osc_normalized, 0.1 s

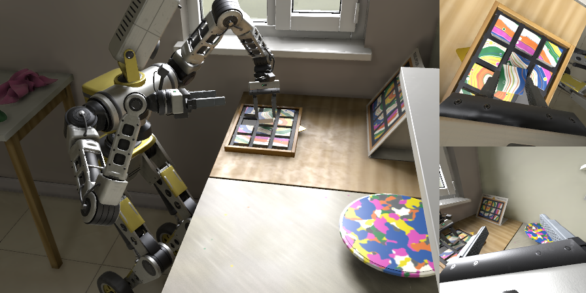R 432 -42 372, 64 76 -7, 74 -60 31, 110. L 302 389 72, 29 -34 -90, -77 -64 -1, 53. Base. Camera 1135 -866 946, -54 63 -56, 78 62 -6

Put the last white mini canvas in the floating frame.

[0.000, 0.000, 0.000, 0.000, 0.000, 0.000, -1.00, -0.111, 0.006, -0.019, -0.013, 0.002, -0.099, 0.09, 0.000, 0.000, 0.000]
